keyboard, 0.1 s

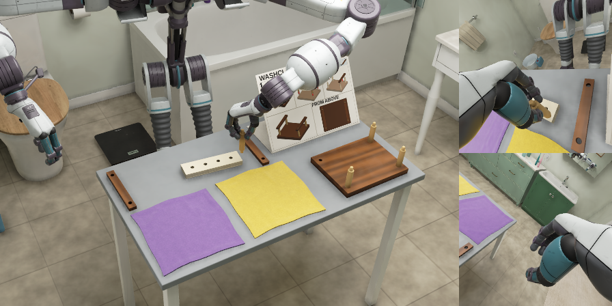R -504 1103 1310, 1 100 1, 66 0 -75, 40, tips 21 28 153, 34 88 155, 9 89 154. L 77 1285 1647, 0 100 0, 94 0 -33, 12, tips 21 -40 153, 34 -73 155, 9 -71 154. Base. Camera 2221, 2 64 77, 100 -2 0

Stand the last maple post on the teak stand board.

L> d23 r7 q3 x12 thumb -1 -1 0
